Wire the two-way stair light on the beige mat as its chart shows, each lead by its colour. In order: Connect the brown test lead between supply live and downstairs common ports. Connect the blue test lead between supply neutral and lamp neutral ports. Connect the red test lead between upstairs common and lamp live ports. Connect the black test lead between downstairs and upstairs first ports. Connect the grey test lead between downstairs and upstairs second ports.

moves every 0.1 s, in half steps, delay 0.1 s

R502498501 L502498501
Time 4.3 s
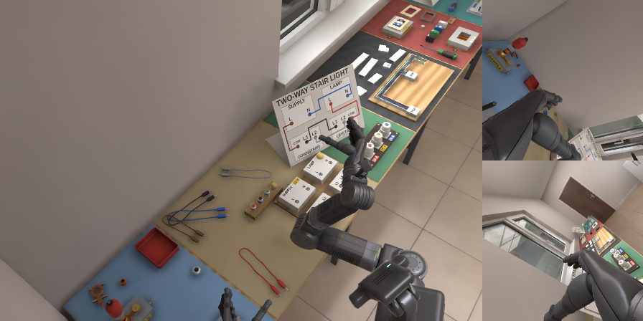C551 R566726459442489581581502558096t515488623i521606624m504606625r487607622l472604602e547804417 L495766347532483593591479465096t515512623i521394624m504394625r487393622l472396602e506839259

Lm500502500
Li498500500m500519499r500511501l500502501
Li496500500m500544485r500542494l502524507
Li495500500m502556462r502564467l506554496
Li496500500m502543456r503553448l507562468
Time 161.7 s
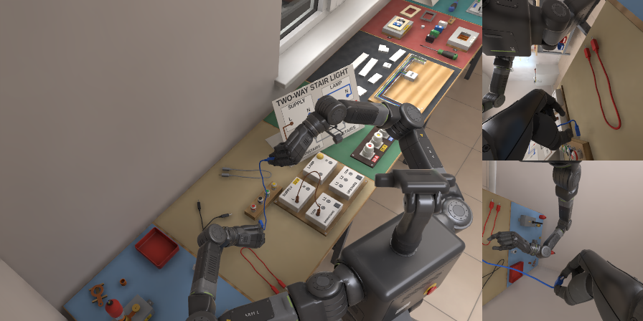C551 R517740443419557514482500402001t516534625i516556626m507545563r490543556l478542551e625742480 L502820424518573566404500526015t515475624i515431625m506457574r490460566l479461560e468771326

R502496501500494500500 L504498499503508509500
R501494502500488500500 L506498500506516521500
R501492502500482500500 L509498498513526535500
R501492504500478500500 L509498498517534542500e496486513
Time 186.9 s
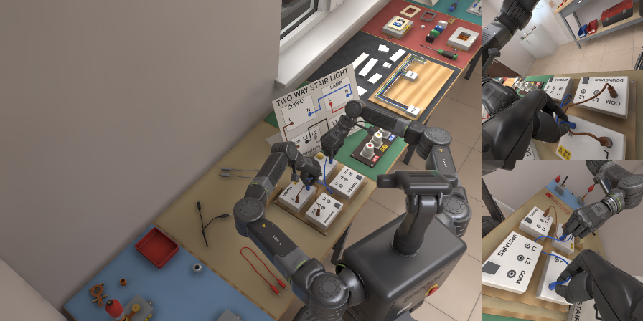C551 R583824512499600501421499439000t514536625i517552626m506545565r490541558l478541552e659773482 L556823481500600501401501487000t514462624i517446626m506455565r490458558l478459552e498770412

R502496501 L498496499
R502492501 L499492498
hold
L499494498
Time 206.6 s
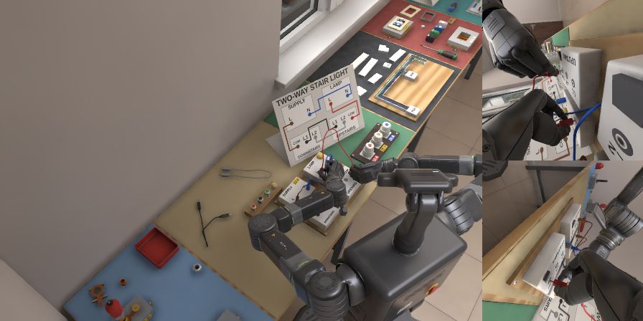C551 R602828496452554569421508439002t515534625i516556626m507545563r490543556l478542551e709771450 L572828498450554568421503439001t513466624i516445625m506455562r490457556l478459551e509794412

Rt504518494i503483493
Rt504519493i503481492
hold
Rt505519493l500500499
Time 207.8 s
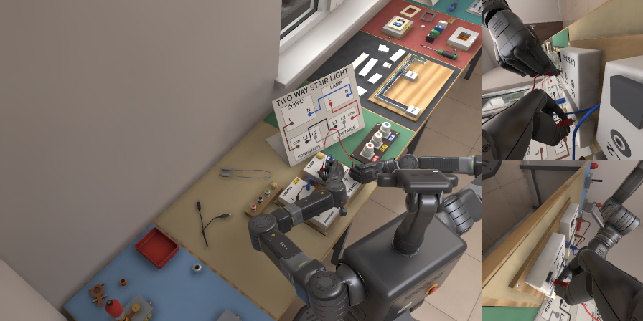C551 R602828496450554567421503439000t515535624i516556626m507545563r490543556l478542550e709771450 L572828498450554568421503439001t513466624i516445625m506455562r490457556l478459551e509794412

hold
hold
hold
R496502501484500489500t505520492i504479491 L493504502484500489500t504483494
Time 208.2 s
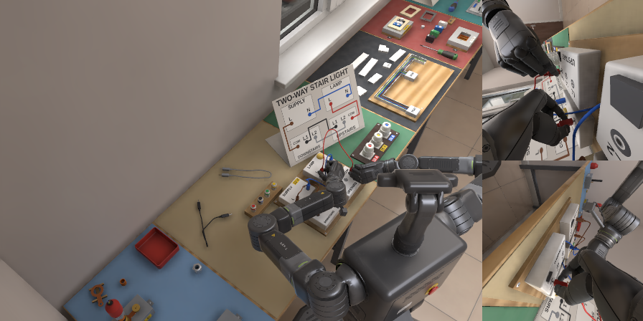C551 R602828496450554567421503439000t515535624i516556626m507545563r490543556l478542550e709771451 L572828498450554568421503439001t513466624i516445625m506455562r490457556l478459551e509794412

R494500505471500479500t502509498i501491497 L493502504470500481500t503487496i502513495m500500502r500501501l500500501
R493496508460502472500t501500500i500501500 L490498505460500472500t503496499i501502499m500502504r500502504l501501504
R493492508455502468500t500499500i500501500 L491496503455500468500t502503500i499493500m500501506r500502508l501502507
R495488511454502465500t501499500i500502500 L490490505452500465500t502505500i499491500m500501510r500501505l500501504e492454512
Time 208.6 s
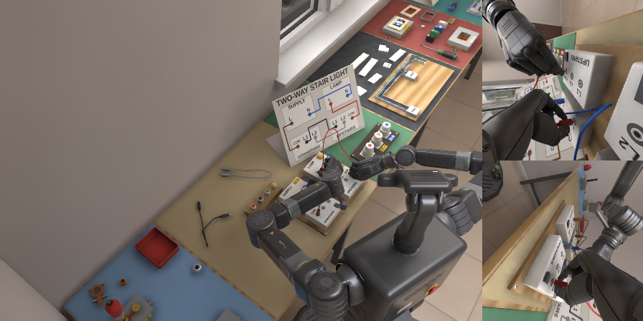C551 R602828496458572556421501438003t515533625i516557626m507545563r490543556l478542550e707772453 L572828498459571557421503439001t513466624i516443625m506456565r490459558l478459553e508791413

R495480511453502463500t501498500i500502500 L492482506450500464500t502506500i499492500
R493476508453502463500t500496500i499505500m500500501 L492476506452500465500t501504501r500500502l500500502
R494474507453500463500t500495500i499508499m500501504r500500503l500499501 L494476505452502465500t500501501
R494472507452500465500t500498499i499506499m500500505r500498506l501498505 L494474505452502465500r500500503
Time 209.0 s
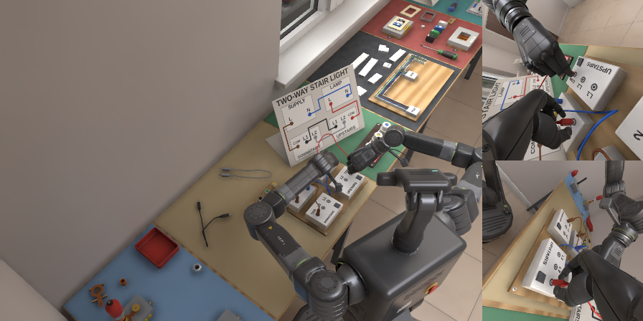C551 R602826497478593529421501439008t515530625i516560626m507545563r490543556l478542550e698778462 L571826498478593529421500438010t515472624i515435625m506456574r490459563l478460558e507783415

R494470507452500465500i500503500m500499508r500496506l501497505 L494470505453500463500t500499500r500500503l501500501
R496472505461500470500t500501500r500498505l501499506e433498545 L495474503461500470500
R498482501478500481500i500499500m500500503r500501503 L498484499478500481500i499500501
Rm499500502r500501503l500500503 Li500501501
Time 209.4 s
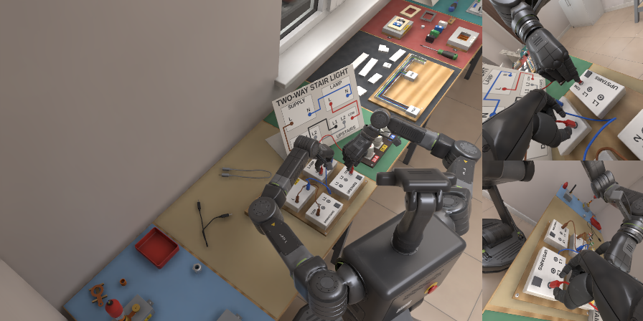C551 R601822498499600501421500439011t515529624i515565626m507544571r490540563l479539556e683781472 L571822499499600502421500439010t515471625i515435625m506456574r490459566l479461559e511781418

Rm499500502r500500502 L500496494498500499500i500501500
Rl500500502
Rr500499501 L499498498
Rm500500501
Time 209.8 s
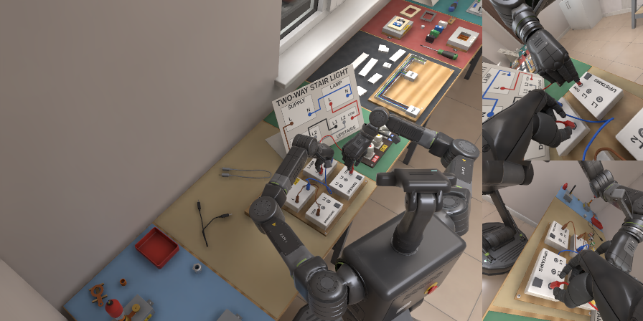C551 R602821498500600500421500439010t515529625i515564625m506544573r490541565l478539559e682780473 L571821498500600500421500439009t515471625i515436625m506456574r490459566l479460559e512781418

hold
R497498495
R495498494
hold
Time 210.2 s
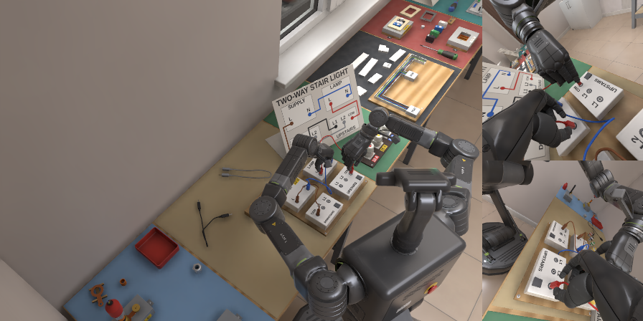C551 R601821498500600500421500439010t515529625i515564625m506544574r490540566l478539560e681780473 L571822498500600500421500439009t515471625i515436625m506456574r490459566l479460559e512781418

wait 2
Rt500505500i500497500 L498498499t500496500i500503500
R498496499t500506500i500495500 L496498499t500495500i500504500
Lt500495500i500504500
Rt500505500i501495500 Lt500495500i500505500
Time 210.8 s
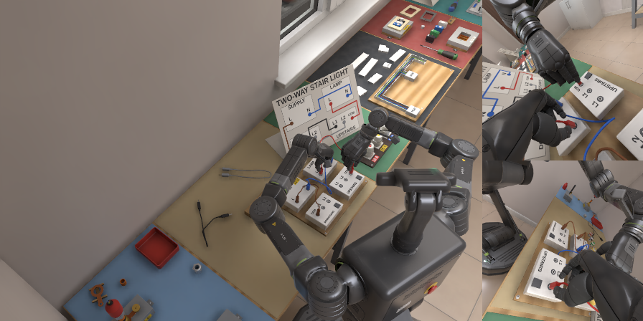C551 R601821498500600500421500439006t515533625i515562625m506544574r490540566l478539560e681780473 L571822499500600500421500439005t515468625i515438625m506456574r490459566l479460559e512781419

Rt500505500i501495500 L499498498t500495500i501505500
Rt500505500i501495500 Lt500495500i501505500
Rt499506500i500495500 Lt500495500i501505500
Rt500502499i500498500 Lt500499500i500501500
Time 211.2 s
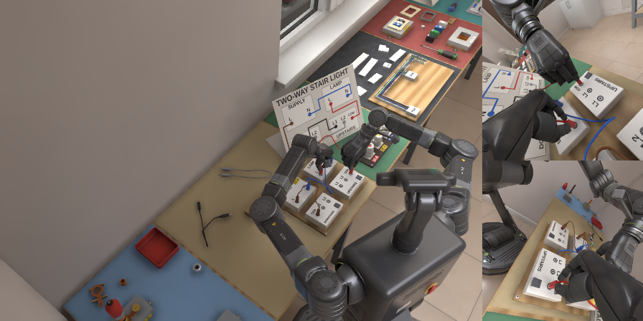C551 R601821498500600500421500439000t515538625i516557626m506544574r490540566l478539560e681780473 L571822499500600500421500439000t515462625i516443626m506456574r490459566l479460559e512781419

R499500498t500508498i501493498m500500499r500500499l501500499 L501500498t500493498i500507498m500500499r500500498
Rt501511497i502490497m500500497r500500497l501500497 Lt500490497i501510497m500500497r500500497l500500497
R501500498 Lt501490497
R501502496m500500497r500500497 L499500496m500500497r500500497
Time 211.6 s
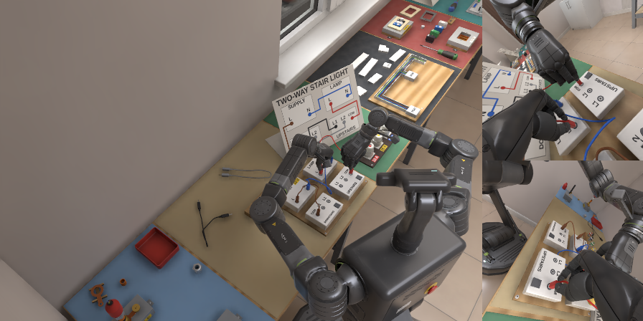C551 R601821498500600500421500439000t515539625i516556626m506544573r490540565l479539559e681780473 L571822499500600500421500439000t515461625i516444626m506456573r490459565l479460559e512781419

R501506496i501490497m500500497r500500497l500500498 L499504496m500500497r500500497l501499498
R501510496m500500497l500500498 L499508496m500500497l501499498
R501514498 L499514496m500500497r500500497l501499498
R501518498m500500497r500501497l500501498 L499518498m500500497l500500498
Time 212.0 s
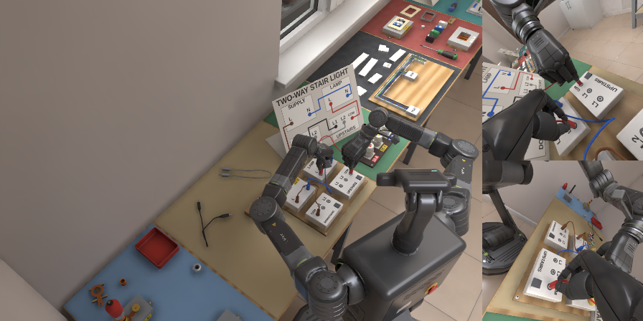C551 R601821498500600500421500439000t515540625i516556626m506544569r490540561l479540556e681780473 L571822498500600500421500439000t515461625i516445626m506456569r490459562l479460555e512781418

R501524498 L499522498m500500497r500499497l500500498
R500526500 L498524499
R500530500m500501498r500501499l500501498 L498524499
R500536500 L498526499
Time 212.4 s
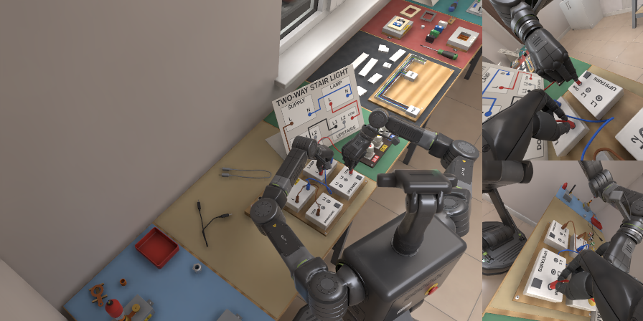C551 R601822498499600501421500439000t514540625i516556626m506544566r490541559l478541554e681781473 L571823498500600500421501439000t515461625i516445626m507456566r490459559l479459553e513782418

Lm500499499r500499499l500499499
Rt502510497r500501499
hold
hold
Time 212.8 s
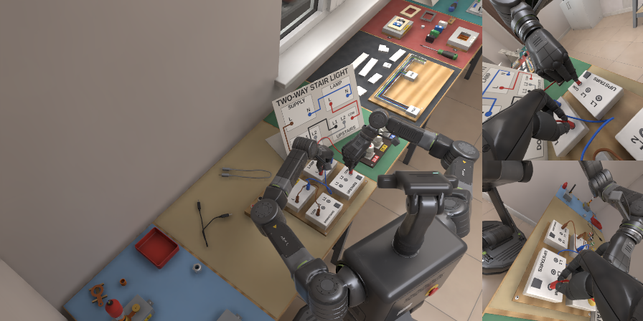C551 R601822497499600501421500439000t514540625i516556626m506545565r490542558l478541552e681781473 L571824498500600501421501439000t514461625i516445626m507455565r490458558l478459552e513782418

hold
Rt502509497m500499500
Rt502503498i501496498m500500502r500499502l500500501
Rt502495499i500504499m500498505r500498506l501498505
R502534501t501490500i499508499m500497506r500499505l500499504
Rt501490500i499509499m500499507l501498506
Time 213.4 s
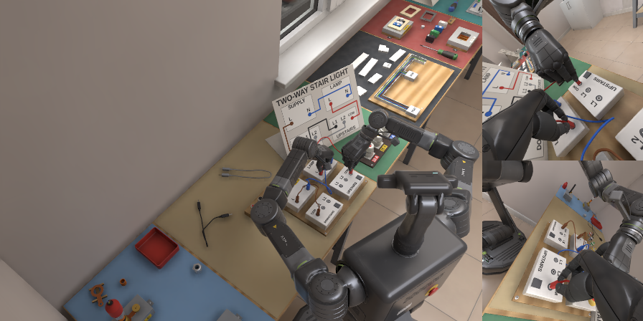C551 R601823497499600501421500439000t514538624i516556626m506544567r490541559l478541553e681781473 L571824498500600501421501439000t514461625i516445626m507455565r490458557l478458552e513782418

Rt501493500i499507500r500500502
Rt500497500i499503500m500502505r500500502
Rt500499500m500501504
R501494498t500501500i500499500r500500502
